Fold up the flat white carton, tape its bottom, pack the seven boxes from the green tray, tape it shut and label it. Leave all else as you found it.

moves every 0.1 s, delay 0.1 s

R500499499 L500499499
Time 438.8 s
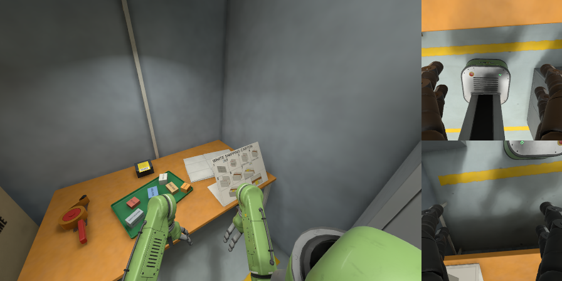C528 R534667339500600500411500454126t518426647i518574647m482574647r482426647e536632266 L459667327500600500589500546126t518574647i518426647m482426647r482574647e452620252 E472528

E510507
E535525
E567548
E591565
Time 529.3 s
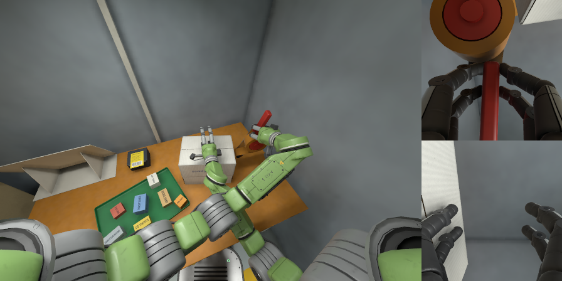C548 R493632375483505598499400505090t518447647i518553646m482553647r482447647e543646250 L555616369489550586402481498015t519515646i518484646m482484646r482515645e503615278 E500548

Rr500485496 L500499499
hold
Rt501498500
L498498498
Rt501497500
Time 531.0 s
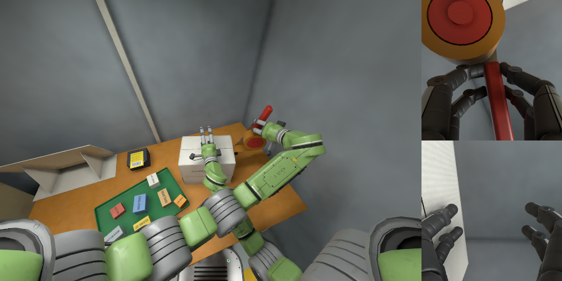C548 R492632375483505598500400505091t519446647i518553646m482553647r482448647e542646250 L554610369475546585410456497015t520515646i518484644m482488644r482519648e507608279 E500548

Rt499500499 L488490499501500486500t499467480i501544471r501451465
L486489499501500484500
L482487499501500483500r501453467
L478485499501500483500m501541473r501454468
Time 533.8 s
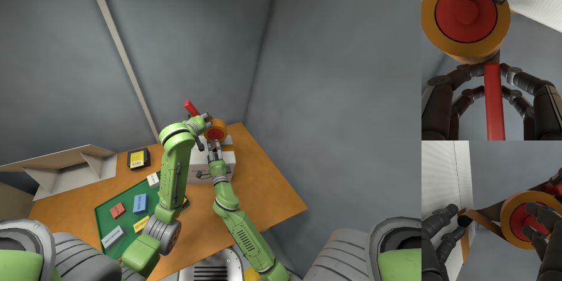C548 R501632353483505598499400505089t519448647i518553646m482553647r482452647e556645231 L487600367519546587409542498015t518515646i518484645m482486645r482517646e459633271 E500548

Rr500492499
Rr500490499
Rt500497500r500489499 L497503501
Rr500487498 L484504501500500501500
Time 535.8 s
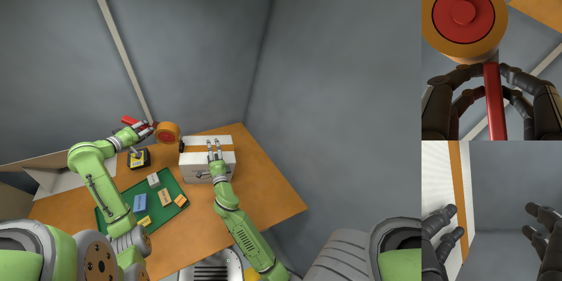C548 R501632353483505598498400505091t519446646i518553646m482553647r482450647e556644231 L427610366536535587432574499015t519514646i518484645m482486645r482517647e437637263 E500548

Rt500501500r500477494 L486506500501500484500
L488504500501499484500t500467480m501542472
Rr500477494 L487504500501499484500i501546470m501546470r500457468
L485509500501500487500
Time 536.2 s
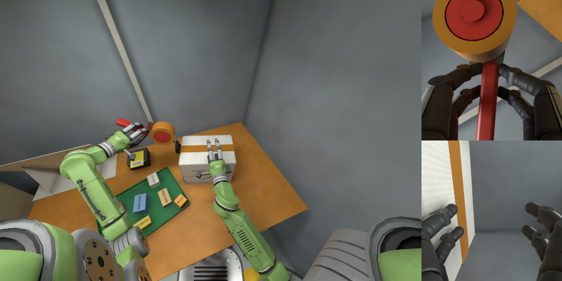C548 R501632353483505598498400505090t519447646i518553646m482553647r482449647e557644231 L421613366543525587451587499015t518514645i518483646m482482646r482513644e435638261 E500548

Rr500476494 L484515499500500491500t500469481i500546468m500546469
L488520499500500493500
Rr500476493 L492523500500500494500
Rr500476493 L496524500500500495500
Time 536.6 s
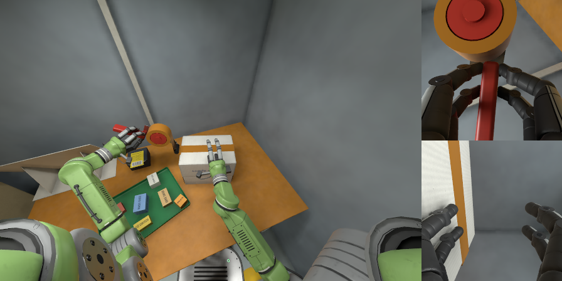C548 R502631353483505598498400505090t519447646i518553646m482553647r482448647e557644231 L416620366546520587462593499015t518514645i518483647m482482647r482513644e434640260 E500548

L499522500500499496500t500469482m500547468r500458470
Rr500476493 L503514500501499492500
L505506500501500487500
L504506500501500485500
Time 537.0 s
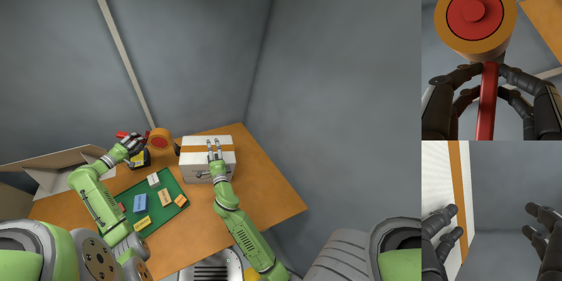C548 R501631353483505598498400505090t519447646i518553646m482553647r482448647e557644231 L415627366547515587470595500015t518514645i518483647m482482647r482513644e436642258 E500548

Rr500476493 L503511500500500487500
L504515500i500546467r500461473
Rr500475493 L506514501
L512502501500500503500
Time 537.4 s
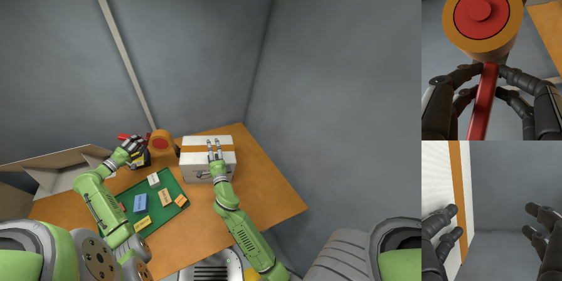C548 R502631353483505598497400505090t519447646i518553646m482553647r482448647e557644231 L415632366548510587481598500015t517514645i518483647m482480648r482511643e437643257 E500548

L518487501500500509500i500547466m500550465r500463474
L521479501499500512500
Rr500475492 L523478501499500512500
L524479501500500511500
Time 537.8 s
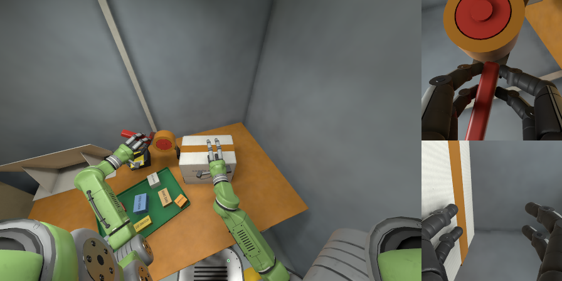C548 R502631353483505598497400505090t519447646i518553646m482553647r482448647e557644231 L421628366545518587464593499015t517514645i518484647m482480648r482511643e439642256 E500548

L525481501500501510500
L526482501499501510500
L525483501499500509500m500550464r500463475
L517488501500500504500
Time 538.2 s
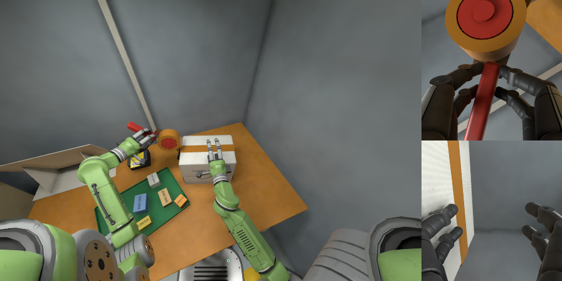C548 R502631353483505598497400504090t519447646i518553646m482553647r482447647e557644231 L429621366541528587446584498015t517515645i518484647m482479648r482511643e441641256 E500548

hold
L506498501t503468482r499464476
hold
R501507500t500503500i500496500m500498499r500490497 L503499500500500497500
R502501500t500509501i500491501m500492500r500505500 L493500500500500504500t502468483i499545466m499551463r499464477
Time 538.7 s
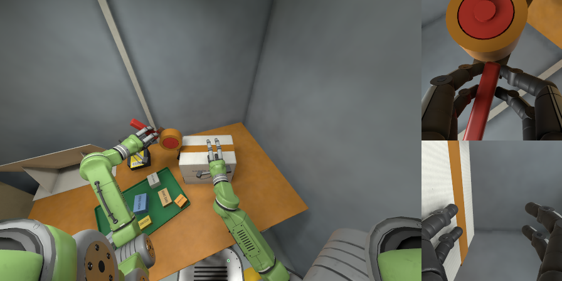C548 R502631353483505598497400505090t519447646i518553646m482553647r482447647e557644231 L431619367540530587441581499015t517516645i518485647m482479648r482511643e441640257 E500548

R502494500t500512500i500487500m500488500r500512500 L481500500500499509500
R501483500i500488500m500487500r500513500 L466500499500499502500i499546466m499550462r499463476
R500476499t500506500i500488500m500488500r500512500 L458502497499499490500i499546466m499548464r499461474
R500480498t500504500i500489500m500488500r500512500 L470500496494494479500
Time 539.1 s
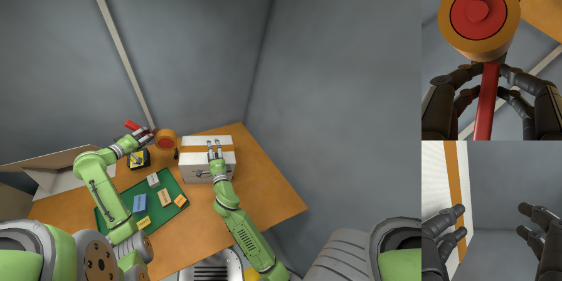C548 R501629353483506598499400506068t519458647i518542647m482542647r482457647e556644230 L423620366537534587434575498015t518515645i518484647m482482647r482513645e438640258 E500548

R500488498t500505500i500495500m500495500r500505500 L488499497488488474500
R501494498t500509500i500495500m500495500r500505500 L501497498484485472500
R503496499500500500500t500505500r500504500 L504497498484485472500
R503496500499497495500t500505500 L501498497484484473500
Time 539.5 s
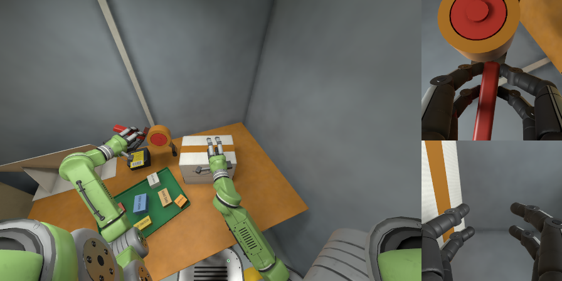C548 R502623353483506598499400505053t519464647i518533647m482533647r482466647e556643232 L416621366536535587464591478015t518515645i518484647m482482647r482513644e436637260 E500548

R502497501498493489500t500503499i500494499m500494499r500506499 L495501495485483475500i499546465m499548464r499461475
R501498501498490483500t500509498i500486497m500486497r500513497 L487503489487482477500
R502499503497488479500t500501500i500501500m500501500r500499500e494495501 L479506482488482478500
R503500506496486476500i500504501m500504501r500496501 L468509474489480479500e501501490
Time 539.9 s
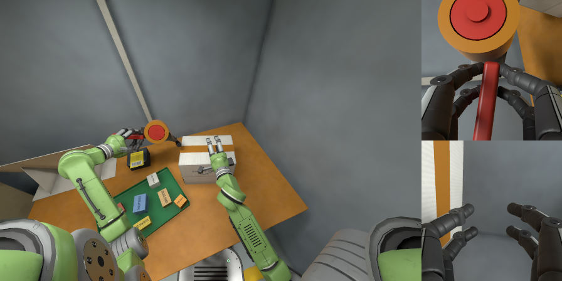C548 R502622353476511597484401507040t519471646i518526646m482526646r482473646e555641231 L413622364528543586504589454015t518515645i518484647m482482646r482513644e436635259 E500548

R503501509496485474500 L459513468490477481500
R504504510496485475500 L454517464491476482500
R507505510497485478500 L453520461492476483500i499546465m499548464r499461475
R515506510499483480500 L455523459493477483500i499546464m499548463r499461475
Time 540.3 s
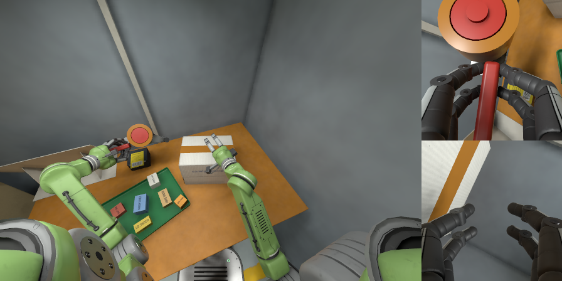C548 R503624357464527589450414506044t519470646i518530647m482530647r482470647e550640236 L396629352514550585542575449015t518515645i518484647m482482646r482513644e437636254 E500548

R523508508501480481500 L457526458494477483500t501469483i499546464m499548463r499461475
R532510506504477483500 L459529457494477483500i499546464m499548464r499461475
R540512504507474485500 L462532456494477483500i499546464m499547464r499460475
R548514503510473487500 L465534456493478483500i499546465m499547465r499460475
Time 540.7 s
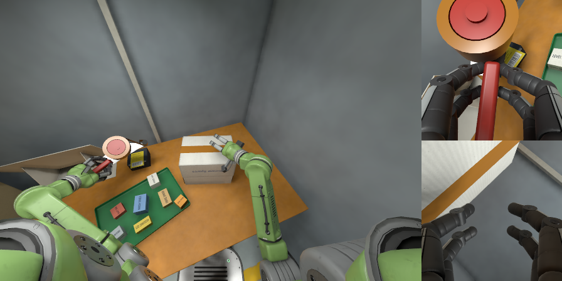C548 R511628361450538578429431488044t519470646i518530647m482530647r482470647e548639243 L377640335499558582574556461015t518516646i518485647m482483646r482514645e438636249 E500548

R554514502512471488500 L466536456493478483500i499546465m499547465r499460475
R555517502513470489500 L465535457493478484500i499546465m499547465r499460475
R553518502515470490500 L464535457493478485500i499546464m499547465r499460475
R545522503515471490500 L463533458494479486500i499546464m499547465r498460475
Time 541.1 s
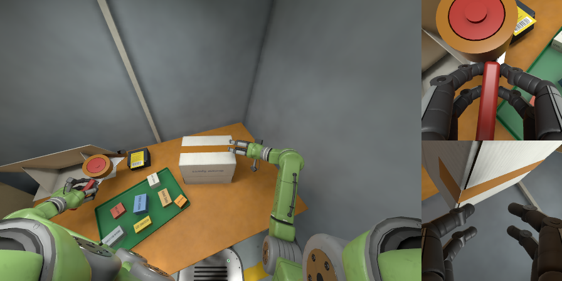C548 R532635362429538559431449449045t519470646i518530647m482530647r482470647e553639257 L361655318490568573593532483015t518516646i518485647m482483646r482514645e437636247 E500548

R536524505514472490500 L460532458495479486500i499546464m499547465r498460475
R522528507513474490500 L457530459495480488500i499546464m499547465r498460475
R510532509512476491500 L455528460495481489500i499546464m499547465r498460475
R497535511510478492500 L455526462495481491500i499546464m499547465r498460475
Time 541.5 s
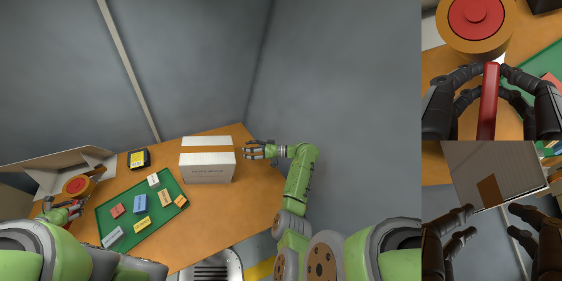C548 R546645363415539535453472417045t519470646i518530647m482530647r482469647e565634274 L344670300485577562599511510015t518515646i518485647m482483646r482514645e428635247 E500548

R489534512509480492500 L457524465495481492500i499546464m499547465r498460475
R488530511508482493500 L465521472496482494500i499546464m499547465r498460475
R490523508507484495500 L474518479496483496500i499546464m499547465r498460475
R494515505508484496500 L485521486497485498500i499546464m499546465r498460475
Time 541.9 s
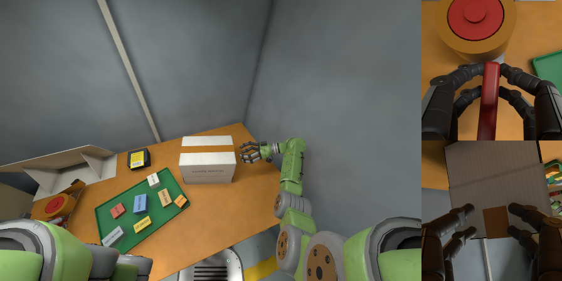C548 R544659368411544514479488403045t519470646i518530647m482530647r482469647e569629288 L327681287481583552594500535015t518515646i518485647m482483646r482514645e416633246 E500548

R498509503509484497500 L492523492498488500500i499546464m499546465r498460475
R500503501507488498500 L498524497499493501500i499546464m499546466r498460475
R501500500504493499500 L499520499i499546464m499546466r498459475
L501512499i499546464m499546466r498459475
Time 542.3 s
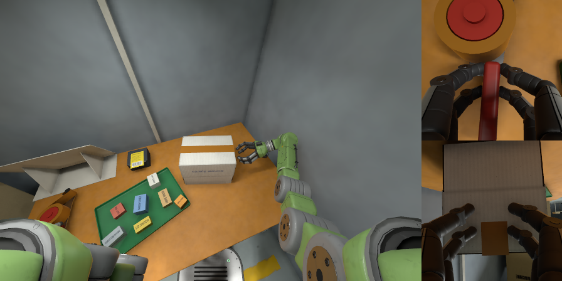C548 R541664369412547499500499400045t519470646i518530647m482530647r482469647e570622298 L322691283475586545586498551015t518516646i518485647m482484645r482515645e414634246 E500548

L501503499i499546464m499546466r498459475
L502500499500500501500i498545464m498546466r498459474
Li498545464m498545466r498459474
Li498545465m498545467r498458474
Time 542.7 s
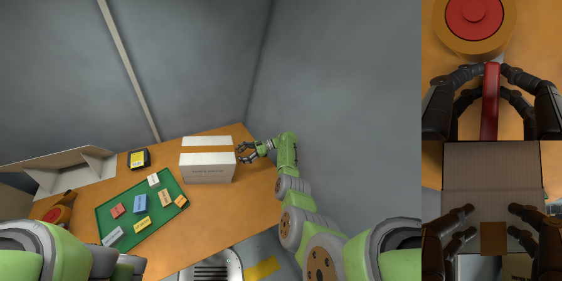C548 R541664369412547498502500400045t519470646i518530647m482530647r482469647e570621299 L322695283474586545586499551015t518516646i518485646m482484645r482515645e415635246 E500548

Li498545465m498545467r498458474
R502499498 Li498545465m498545467r498458474
L501497499i498545465m498545467r498458474
R502499498 Li498545465m498545467r498458474
Li498545465m498545467r498458474
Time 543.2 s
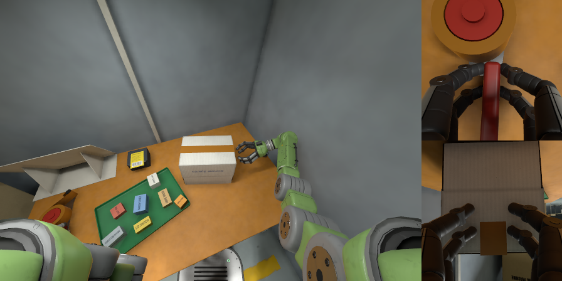C548 R542664369412547498502500400045t519470646i518530647m482530647r482469647e570622299 L322695283474586545586499551015t518516646i518485646m482484645r482515645e415635246 E500548

Li498545465m498545467r498458474
Li498545465m498545467r498458474
L501499500t500483493i499527486m499526487r499476490
Lt500499500i500501500m500501500r500499500
L501499499500500501500t500501500i500499500m500499500r500501500
Lt500501500i500499500m500499500r500501500
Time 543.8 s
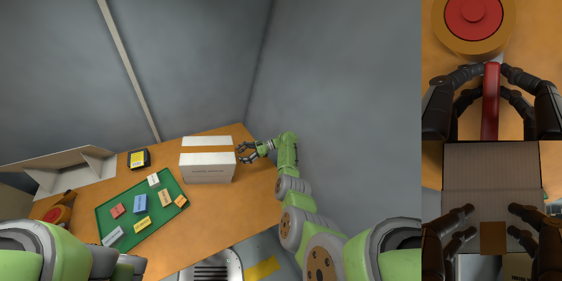C548 R542664369412547498502500400045t519470646i518530647m482530647r482469647e570622299 L322695283474586545586499551017t518517646i518484646m482483646r482516646e415635246 E500548

Lt500501499i500499499m500499499r500501499
Lt500502499i500499499m500499499r500502499
Lt500509500i500490500m500491500r500509500
Lt500513500i500488500m500488500r500512500
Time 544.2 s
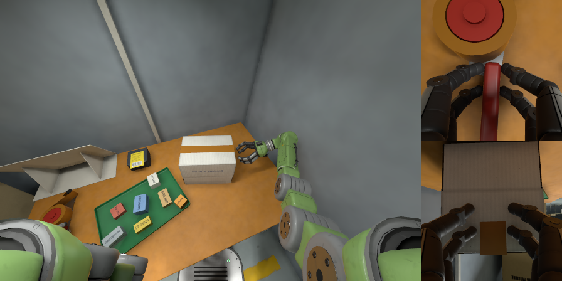C548 R542664369412547498502500400045t519470646i518530647m482530647r482469647e570622299 L322695283474586544586500551021t518519646i518482646m482481646r482518646e415635246 E500548

Lt500509501m500490501r500510501
Lt500504500i500494500
hold
Lr500501500
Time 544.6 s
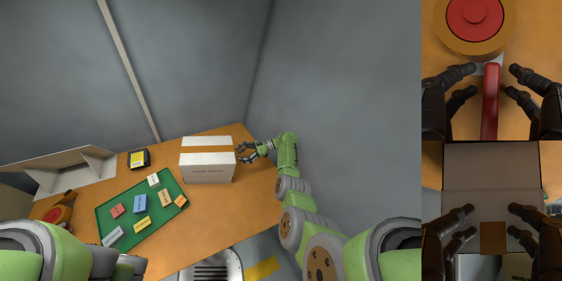C548 R542664369412547498502500400045t519470646i518530647m482530647r482469647e570622299 L322694283474586544586500551044t518530647i518470646m482470646r482529647e415635246 E500548

Lr500501500
hold
L504489494500501500500
L509473486499503501500e509501496
L514467487497512502500e507500496
L518475497495528505500
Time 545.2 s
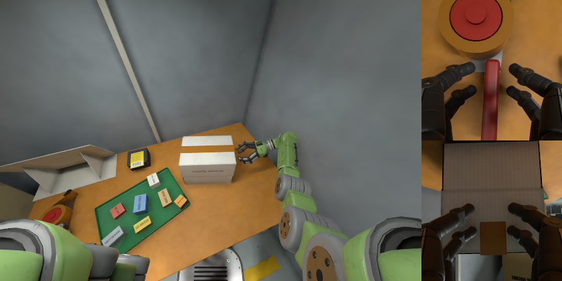C548 R542664369412547498502500400045t519470646i518530647m482530647r482469647e570622299 L324690280474586544587501550045t518530646i518470646m482470646r482530647e417635245 E500548

L522484509495540507500
L527488518498545509500
L534490526501545510500
L540490531505545511500
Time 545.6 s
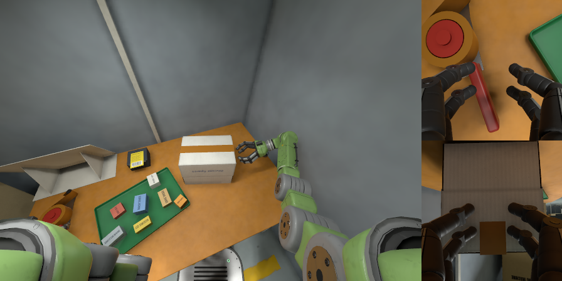C548 R542664369412547498502500400045t519470646i518530647m482530647r482469647e570622299 L333681283488586549599512503045t518530646i518470646m482470646r482530647e417634246 E500548

R501500499500499500500 L544490534508545512500
L545490535510544513500
L545490535511543514500
L545491535512543515500
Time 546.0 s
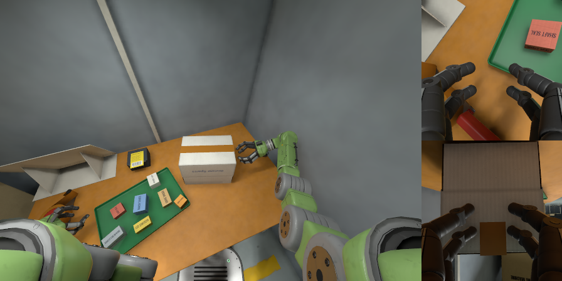C548 R542664369412547497503500400045t519470646i518530647m482530647r482469647e570621300 L350677297506581558579531447045t518530646i518470646m482470646r482530647e422635247 E500548

L544491534513543515500
L544492533514543514500
L543492532515542514500
L543492532517542513500
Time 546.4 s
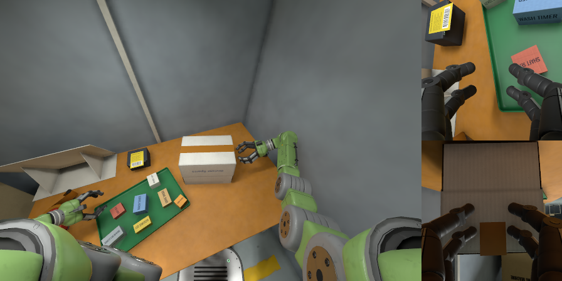C548 R542664369412547497503500400045t519470646i518530647m482530647r482469647e570621300 L369673311526574561528555421045t518530646i518470646m482470646r482530647e426636250 E500548

L544492532518542513500
R500500498 L543492531519541512500
L543492531521540512500
Re500499501 L543493531523539512500e497504516
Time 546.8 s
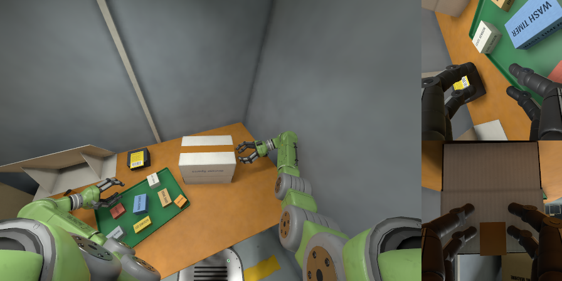C548 R542664369412547497503500400045t519470646i518530647m482530647r482469647e570621299 L387670324548567557472573438045t518530646i518470646m482470646r482530647e426636254 E500548

R501499499 L542493531524538512500e497503518
R501500499499500500500 L542494531524537511500
L542494532524537511500
R501499498 L542494533525537511500
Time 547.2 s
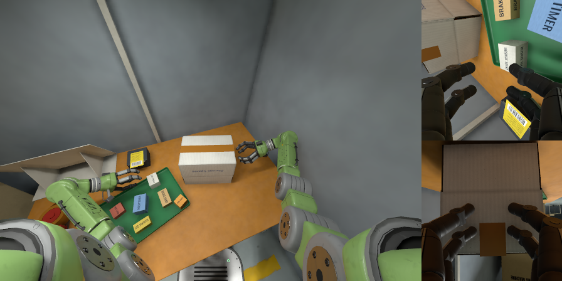C548 R542664369412547497503499400045t519470646i518530647m482530647r482469647e570620299 L406667337566559546438577490045t518530646i518470646m482470646r482530647e425636261 E500548

L543494534526537510500
L543494534526536509500
R500499499 L542494533526536508500
R500498499 L539495532528535506500
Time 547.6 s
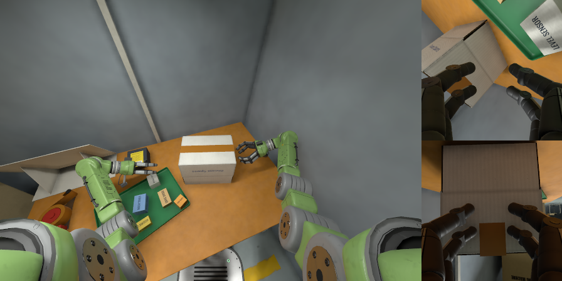C548 R542664369412547497503499400045t519470646i518530647m482530647r482469647e570620299 L424665350578556527438561550045t518530646i518470646m482470646r482530647e424634273 E500548

R500498499501500500500 L535496529530534503500
L531496524531533500500
R499498498 L528496519530529498500
L528498516527523497500
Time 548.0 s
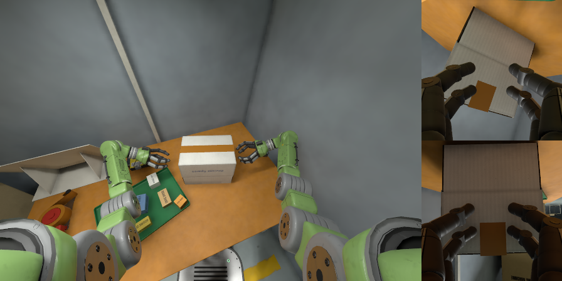C548 R542663368412547497503500400045t519470646i518530647m482530647r482469647e570621299 L439663362585552509474527593045t518530646i518470646m482470646r482530647e423629288 E500548

L522499510520515497500
R500499499500501501500 L511499504
L503499499503501500500
L500499498
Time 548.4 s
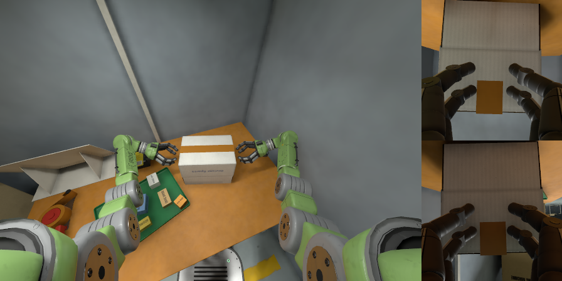C548 R542663368412547498503500400045t519470646i518530647m482530647r482469647e570621298 L448663367588547502498500600045t518530646i518470646m482470646r482530647e424626295 E500548

R500498498
hold
hold
hold
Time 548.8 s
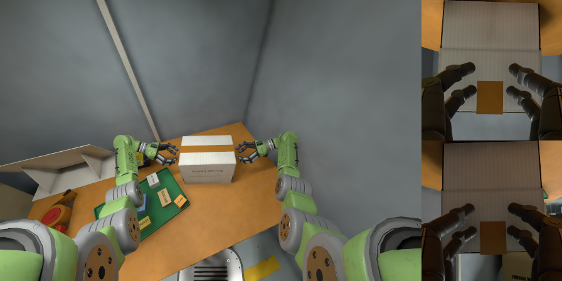C548 R542663369412547498502500400045t519470646i518530647m482530647r482469647e570621298 L448663367588547502498500600045t518530646i518470646m482470646r482530647e425626295 E500548

hold
L500498497
R499499498
L499499498
hold
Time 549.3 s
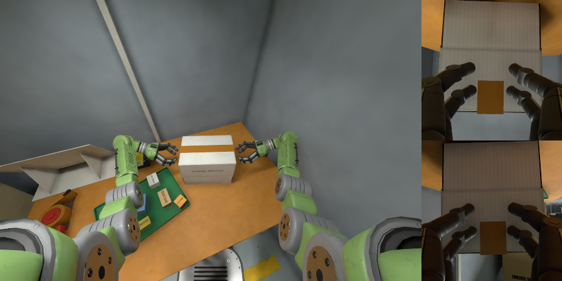C548 R541663368412547498502500400045t519470646i518530647m482530647r482469647e570621298 L448663366588547502497500600045t518530646i518470646m482470646r482530647e425626294 E500548

L500499499
R499499498 L502499499
R491499496 L509499498
R483499495 L516500497
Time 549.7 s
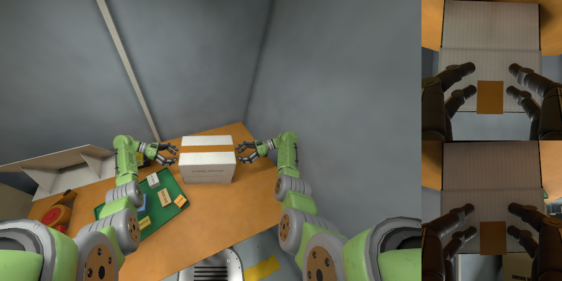C548 R541663368412547498502500400045t519470646i518530647m482530647r482469647e570621298 L448663366588547502497500600045t518530646i518470646m482470646r482530647e425626294 E500548

R482499496 L517499497
R487497497499500501500 L513497497499500499500
R493489494492500505500 L508488495492499493500
R493480490483501510500 L508480491484499488500
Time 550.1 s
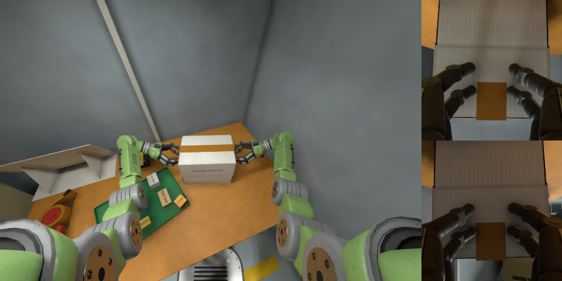C548 R536662367411546498502498400045t519470646i518530647m482530646r482469646e567624296 L453662366588547502497501600045t518530646i518470646m482470646r482531646e427628293 E500548

R493478488478502513500m500501501r500501501 L508478489479498485500
R493480487477503514500 L509480488477497485500m500499502
R493484487476504514500r500502501 L509483487477495485500
R493486487476504513500m500502502e501498500 L508485487477495486500r500499501
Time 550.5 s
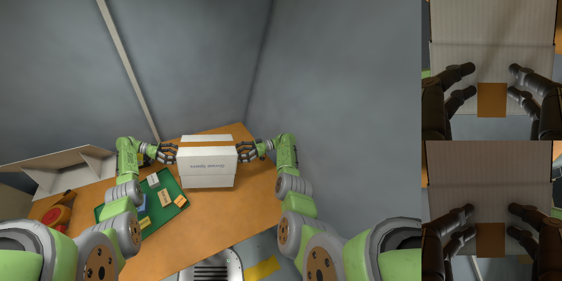C548 R536653363404526490501469405045t519470646i518530647m482529645r482468646e569619298 L454653361596527494497531595045t518530646i518470646m482470645r482531646e425624295 E500548

R493488487475504511500e499501496 L508489486476494487500e503507491
R494490488475505508500e498501494 L508491487475494490500m500498503e505512488
R494494489474505507500m500502502r500502501 L508495488474495492500r500499501
R494496489473505505500m500503502 L507496490474495493500
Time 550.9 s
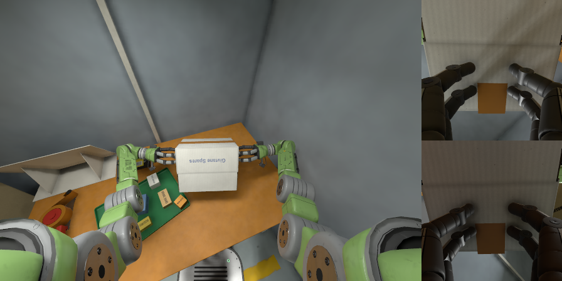C548 R535650359401508492501438421045t519470646i518530647m482530646r482469646e570620296 L455650357600508497497562578045t518530646i518470646m482471646r482531647e425628291 E500548

R494501490473505504500r500503501 L507500490473494493500
R495504491473505504500 L507503491473494495500m500497502
R496507493473504503500 L507507492473495496500
R496510494473504501500 L506510494473495497500
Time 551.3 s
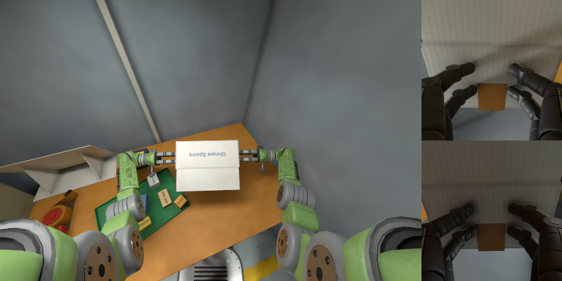C548 R535650356400500498501416446045t519470646i518530647m482530647r482469647e569622291 L456650354600500504498584554045t518530646i518470646m482471647r482531647e427632285 E500548

R496513496473504500500m500503501 L505515496473495497500i500500501m500496501r500499500
R496516497473505500500 L505516497473494498500
R497515498473505500500i500501501r500500499e496511491 L505515497473494498500m500496500
R497512498472505499500m500499499r500499499e496509490 L506512498473494499500i500499502m500500499e505508491
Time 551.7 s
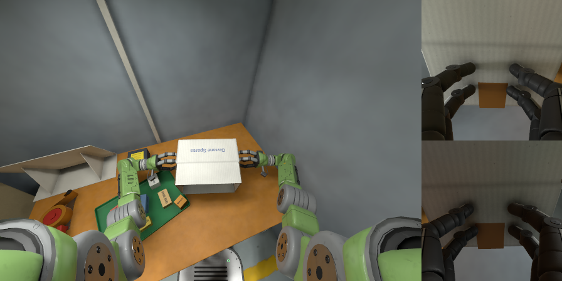C548 R535657355400499505500401487045t519468646i518529646m482532648r482471647e569623289 L456656353599499512499599513045t518531646i518470645m482468648r482530647e428634280 E500548

R497506499472505499500t499502501 L506507499472495499500t500499501m500502499
R497502501473505498500i500503502r500498500 L506502500472495499500i500498502r500500499
R497501502473505498500r500499500 L506502501472495500500i500498502
R496502502473505498500 L506502502473495501500
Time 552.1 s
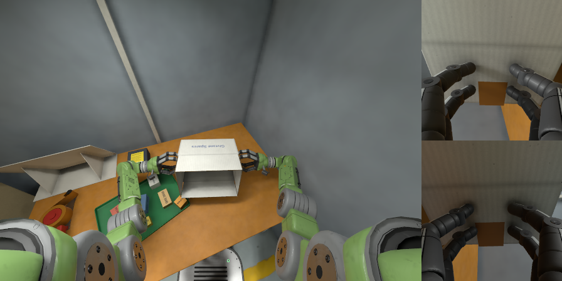C548 R536659356401505511498403525045t518469647i518529646m482531647r482470647e569624286 L456659353598504517501597474045t518531647i518470646m482469647r482530647e430636277 E500548

R496505502473506497500i500503502 L506505502473494501500t501499500i500498502
R496507503473506495500t500502500e495503493 L507507502473493502500
R497509503473506494500 L507510502472493504500i500497502
R497511503474507493500i500504502 L507511503473493505500
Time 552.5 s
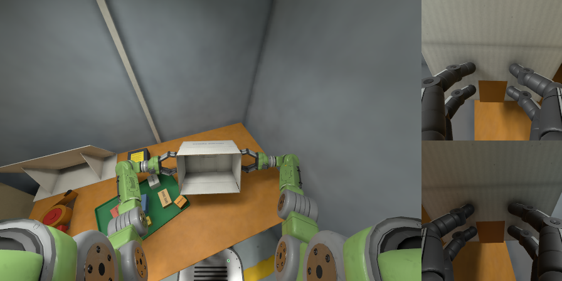C548 R538662357402514514497420561045t518469647i518530646m482531647r482470647e568623284 L456661355597514522502580440045t518531647i518470646m482469647r482530646e431636275 E500548

R496514504474507492500 L507514504473493506500
R496516504475506491500 L507516503473494506500
R496519504475505490500 L507519503473495507500
R496520504474504489500e497500510 L507520504473495508500i500496502
